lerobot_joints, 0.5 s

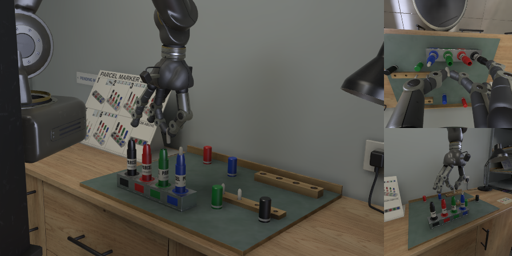R joints 36 17 11 129 -8 40 -103, 434 -160 207, 4 7 -100, 43 90 8, 2, tips 0 -13 174, 30 95 176, 0 12 177, -30 99 175. Torso joints 861. Base. Camera -653 -564 480, 93 29 -23, 31 -95 2
{"j1.pos": 36.3, "j2.pos": 17.3, "j3.pos": 10.9, "j4.pos": 128.7, "j5.pos": -7.8, "j6.pos": 39.5, "j7.pos": -102.7, "grip.pos": 1, "thumb_x.pos": 0.0, "thumb_y.pos": -12.9, "thumb_z.pos": 174.1, "index_x.pos": 30.3, "index_y.pos": 95.4, "index_z.pos": 175.8, "middle_x.pos": 0.0, "middle_y.pos": 12.3, "middle_z.pos": 176.8, "ring_x.pos": -30.3, "ring_y.pos": 99.0, "ring_z.pos": 174.9, "t1.pos": 861.0, "forward.pos": 0.0, "left.pos": 0.0, "turn_left.pos": 0.0}

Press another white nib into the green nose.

{"j1.pos": 35.5, "j2.pos": 17.5, "j3.pos": 11.6, "j4.pos": 129.8, "j5.pos": -7.0, "j6.pos": 38.2, "j7.pos": -101.6, "grip.pos": 0, "thumb_x.pos": 0.0, "thumb_y.pos": 23.0, "thumb_z.pos": 152.2, "index_x.pos": 30.3, "index_y.pos": 95.1, "index_z.pos": 175.9, "middle_x.pos": 0.0, "middle_y.pos": -39.9, "middle_z.pos": 136.9, "ring_x.pos": -30.3, "ring_y.pos": 99.5, "ring_z.pos": 174.9, "t1.pos": 861.0, "forward.pos": 0.2, "left.pos": 0.0, "turn_left.pos": 0.0}
